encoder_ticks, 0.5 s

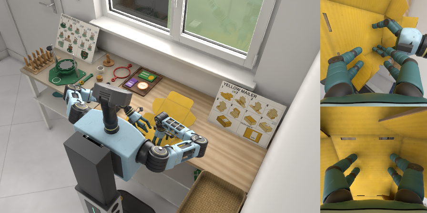R joints 67 25 -94 98 -113 79 76, 410 -46 17, 0 0 -100, -100 2 0, 70, tips 19 -43 131, 19 43 131, -19 43 131, -19 -43 131. L joints 59 58 -90 110 -66 36 -67, 392 60 78, -1 -79 -62, -1 -62 79, 49, tips 18 33 131, 19 -33 131, -19 -33 131, -19 33 131. Torso joints 679. Base. Camera -531 -607 1492, 59 36 -72, 55 -84 3
2808,2335,979,3158,761,2952,2915,70,19,-43,131,19,43,131,-19,43,131,-19,-43,131,2718,2713,1028,3303,1301,2461,1286,49,18,33,131,19,-33,131,-19,-33,131,-19,33,131,679,0,0,2048

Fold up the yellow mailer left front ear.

2803,2332,974,3151,755,2947,2916,68,19,-42,131,19,41,132,-19,45,132,-19,-46,131,2715,2719,1033,3299,1312,2468,1274,50,18,33,131,19,-33,131,-19,-34,131,-19,33,131,679,0,0,2048
